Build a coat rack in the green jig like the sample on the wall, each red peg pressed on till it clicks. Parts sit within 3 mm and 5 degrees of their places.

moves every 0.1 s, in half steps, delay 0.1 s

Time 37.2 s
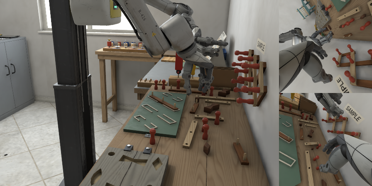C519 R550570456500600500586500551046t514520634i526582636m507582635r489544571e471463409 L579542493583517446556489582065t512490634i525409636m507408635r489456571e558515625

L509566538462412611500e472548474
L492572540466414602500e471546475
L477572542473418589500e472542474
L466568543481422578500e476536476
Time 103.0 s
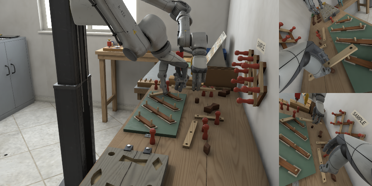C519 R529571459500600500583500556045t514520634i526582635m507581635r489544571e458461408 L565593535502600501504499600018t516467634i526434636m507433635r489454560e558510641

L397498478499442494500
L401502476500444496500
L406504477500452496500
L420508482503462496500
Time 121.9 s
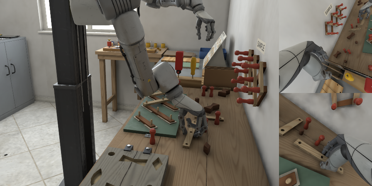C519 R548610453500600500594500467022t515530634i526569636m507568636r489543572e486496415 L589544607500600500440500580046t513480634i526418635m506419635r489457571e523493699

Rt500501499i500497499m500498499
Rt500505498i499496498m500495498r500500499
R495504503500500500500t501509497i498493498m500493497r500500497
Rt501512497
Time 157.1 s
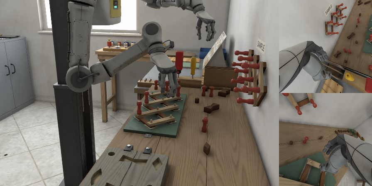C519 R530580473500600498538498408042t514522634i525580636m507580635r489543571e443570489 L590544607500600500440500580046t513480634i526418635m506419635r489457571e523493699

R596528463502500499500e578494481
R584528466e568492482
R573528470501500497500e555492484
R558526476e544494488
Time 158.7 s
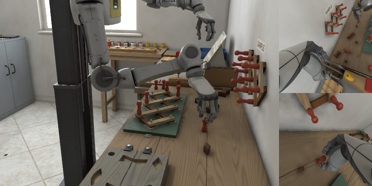C519 R562598462500600500538500408031t515527634i525574636m507575635r489543571e466569484 L589544608500600500440500580046t513480634i526418635m506419635r489457571e523493699

R497518499i500493499m500495500
Rt501503500m500495500
Rt500501499i500499500m500498499
Rt500505498i500498499m499496498r500500499
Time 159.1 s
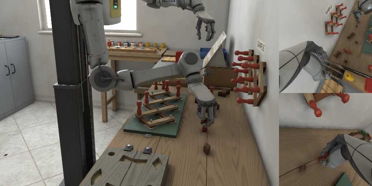C519 R562604462500600500538500408008t517539634i525563635m507564635r489543571e465569485 L589544608500600500440500580046t513480634i526418635m506419635r489457571e523493699

Rt501509497i499496499m499496498r500500497
Rt500506498i500497499
Rt500505498r500500497
Rt500505499r500500497
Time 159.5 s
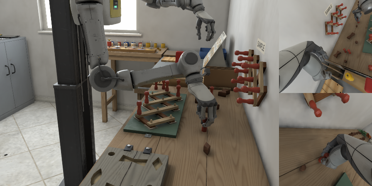C519 R562604462500600500538500408005t517540633i525562635m506562635r489543569e465569485 L589544608500600500440500580046t513480634i526418635m506419635r489457571e523493699

Rt500505499r500500497
R495486498t500505499r500500497
R490470498t500505498r500501497e501498493
R475454500t500506498i499497499r500501497e491500491
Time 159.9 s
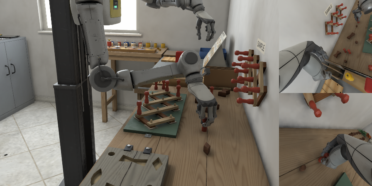C519 R562603462500600500538500408005t517540634i526561635m506562635r489543565e465569485 L589544608500600500440500580046t513480634i526418635m506419635r489457571e523493699

R455448501498500501500t500506498r500501497e477502494
R427454503496500502500t500506498m500496499r500501498e450504500
R400462504495500503500t500507498i499496499e426504501
R385476505495500503500t500508498r499502499e407502504
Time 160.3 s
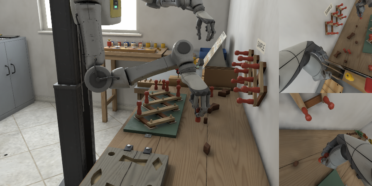C519 R555595462500600499538499408005t517541633i526561635m506562635r489545562e458569483 L589544607500600500440500580046t513480634i526418635m506419635r489457571e523493699

R380486505496500505500t499508498m500496498e399498506
R389494505496500505500t499508497i499496498m500495498e402492507
R403498504t499509497i499495498e411488507
R418502503497500504500t499509497e422486507
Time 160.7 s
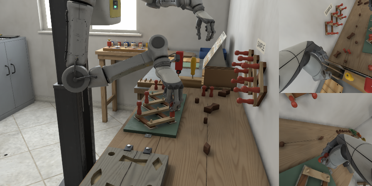C519 R529590463498600495539496408004t517541634i525561635m507561635r488547560e437569484 L589544608500600500440500580046t513480634i526418635m506419635r489457571e523493699

R433504502t499509497e436484507
R451508501t499509497e453486505
R467512502t499508497
R484510500t499508497
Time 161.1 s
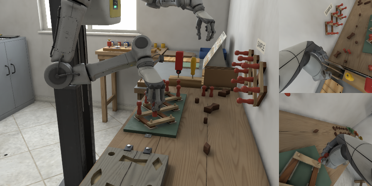C519 R514590464497600493539495408004t517541633i525561634m507561635r488547560e421565486 L589544608500600500440500580046t513480634i526418635m506419635r489457571e523493699

R495502498t499508498
Rt499509498i499496499
Rt499509497
R497500499t499509497
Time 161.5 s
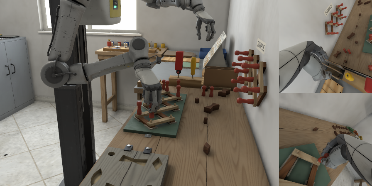C519 R512591464497600494539495408004t517540634i525561635m507561635r488547560e419565486 L589544608500600500440500580046t513480634i526418635m506419635r489457571e523493699

R496504500497502499500t499509497
R496508500495502498500t498508497
R497510499t498508497
R497510499t498508497
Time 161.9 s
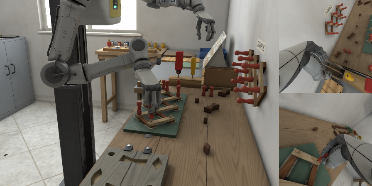C519 R512592464497600492538493408004t517541634i525561635m507561635r488547560e419565487 L589544607500600500440500580046t513480634i526418635m506419635r489457571e523493699

R497510499t498509497
R497510499t498509497
R497510499t498508497
R497512499t498508497
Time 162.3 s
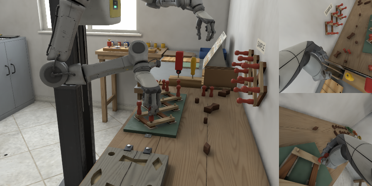C519 R512595464497600491538493408004t517541633i525561635m507561635r488547560e418564487 L589544608500600500440500580046t513480634i526418635m506419635r489457571e523493699

Rt498508497
Rt498508498
Rt498508498i499495498
Rt498508498
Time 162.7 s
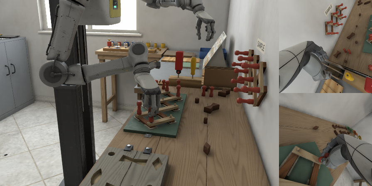C519 R512596464497600491538493408004t517541633i525560635m507561635r488547560e417564487 L589544608500600500440500580046t513480634i526418635m506419635r489457571e523493699

R499504498t498510497i499495498m500495498
R499510498t499516494i499493497m500493497
R499514498t499517494i499492497
R499518498t498517494
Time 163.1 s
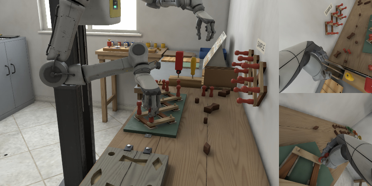C519 R512596464497600491538493408003t517541633i525559634m507561635r488547560e417564487 L589544608500600500440500580046t513480634i526418635m506419635r489457571e523493699

R499522498t498516494m499492496
R497522499t498516494
R497524499t498516494i498494498
R499526498t498516494m500492497
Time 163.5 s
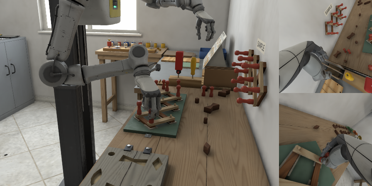C519 R512598464498600490538492408002t517542633i526558634m506562634r488547560e417564488 L589544608500600500440500580046t513480634i526418635m506419635r489457571e523493699

R498528496t501517494m500491497e494498494
R496530497t501517494
Rt501517494
Rt501517494
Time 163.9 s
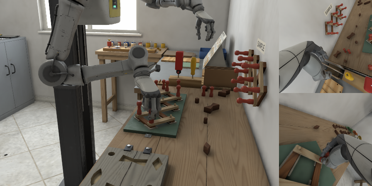C519 R512599464498599490538491408002t517542633i526558634m505562634r488547560e417564487 L589544608500600500440500580046t513480634i526418635m506419635r489457571e523493699

Rt501517494
R496524497t501513496i499496499m500492498
R496516497t500504499i500499500m500497500
R496506497t500499500i500501500m500500499
R498504496m500501499
R496502497t500499500i500501500
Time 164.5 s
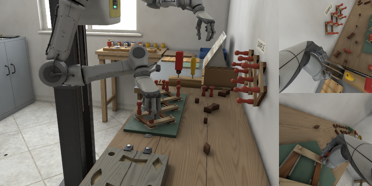C519 R512599464498600491538492408004t517541633i526559634m505563635r488547560e417564487 L589545608500600500440500580046t513480634i526418635m506419635r489457571e523493699

Ri500501500m500502500
Rt500498500i500503500m500504501
Rt499493500i500509500m500507501r500499503
R498500496t498486500i500515501m501510501r500499506
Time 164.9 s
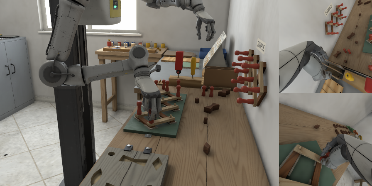C519 R512599464497600491538493408008t517539634i526561634m505565634r488547560e417564487 L589544608500600500440500580046t513480634i526418635m506419635r489457571e523493699

R498488496t498486500i499518500m501512500
R499470498499498498500t498489500i499511500m501510500r501499506
R498450501499494498500i500504500m501505500r501498505
R499434503500488500500e510500476
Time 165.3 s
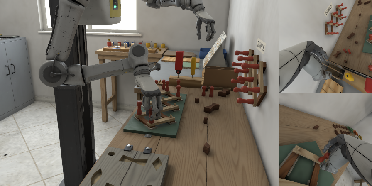C519 R512596464498600491538492408039t514524634i525579635m506578635r489545567e417564487 L589544607500600500440500580046t513480634i526418635m506419635r489457571e523493699

R507416510503478501500r500499502e521500464
R518408522503470501500e539506470
R540420545502464499500r500500501e560522520
R559444568502458499500e577532554
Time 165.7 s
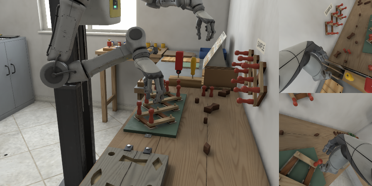C519 R513582465499600491549493413042t514522634i526579635m507580635r489544571e421564482 L589544608500600500440500580046t513480634i526418635m506419635r489457571e523493699

R573474586503454501500e574524537
R579498592503452501500e565512506
R578514590504450500500e558506490
R577518588504446500500
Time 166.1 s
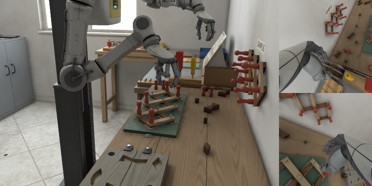C519 R529572484501600493577494436042t514521634i526579635m507580635r489544571e436569488 L589544608500600500439500580046t513480634i526418635m506419635r489457571e523493699

R578520590504444500500
R579520592504444500500
R579520592504444500500
R579518592504444500500e581494477
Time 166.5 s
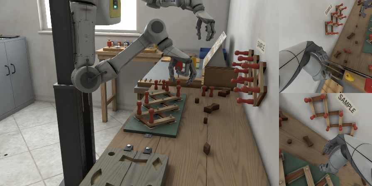C519 R546576503502600495596496471042t514521634i526579635m507580635r489544571e450570486 L589544607500600500440500580046t513480634i526418635m506419635r489457571e523493699

R578518590505446502500e586490479
R578520590505446502500
R578520590505448502500
R578518590504450500500
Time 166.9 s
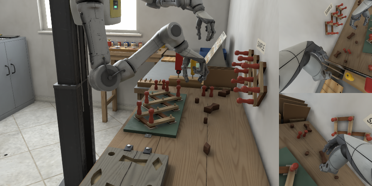C519 R563580524502600497599498512042t514521634i526579635m507580635r489544571e469568483 L589544608500600500440500580046t513480634i526418635m506419635r489457571e523493699

R579518589504454500500e602468500
R575518585503458501500e602462500
R567520575503466501500e588466512
R558522566503472501500e580464510
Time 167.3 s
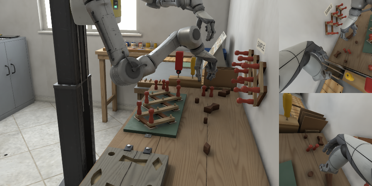C519 R580584543501600498589500545042t514521634i526579635m507580635r489544571e490562484 L589544608500600500440500580046t513480634i526418635m506419635r489457571e523493699

R546522552504480500500e570462499
R537524539504486500500e551470502
R522526524503492501500e531482506
R509524513e517490502
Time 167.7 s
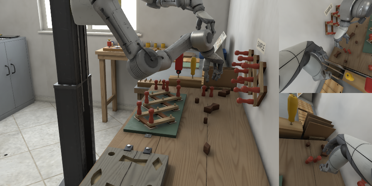C519 R591589556500600499580500560042t514521634i526579635m507580635r489544571e505554485 L589544608500600500440500580046t513480634i526418635m506419635r489457571e523493699

R502514504502500499500
hold
R498500496
hold
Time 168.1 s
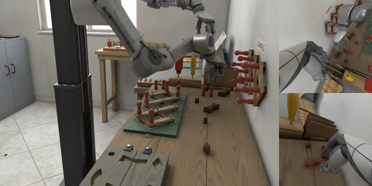C519 R593592558500600500579500561042t514521634i526579635m507580635r489544571e507553485 L589544608500600500440500580046t513480634i526418635m506419635r489457571e523493699

hold
hold
R499520498t500503500i500498500m500497500
R498542496t501506500i500494500m500493500
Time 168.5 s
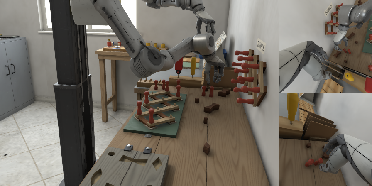C519 R593593558500600500579500561042t514521634i526579635m507580635r489544571e507553485 L589544608500600500440500580046t513480634i526418635m506419635r489457571e523493699

R498548496t501509500i500491500m500490500
R498542496t502510501i500490501m500489500
R497530499t501509501i500489501m500489500
R497516499t501509500i500493500m500495500
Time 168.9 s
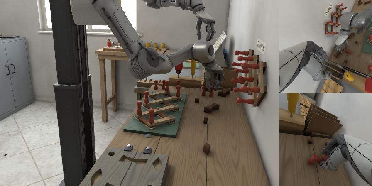C519 R593603557500600500579500561021t515531634i526569636m507568635r489544571e505555487 L589544608500600500440500580046t513480634i526418635m506419635r489457571e523493699

R496506497t501504500i500495500m500495500
Rt501505500i500497500
Rt500503499i499497499m500498499
Rt501508497i499494498m500496498r500500497
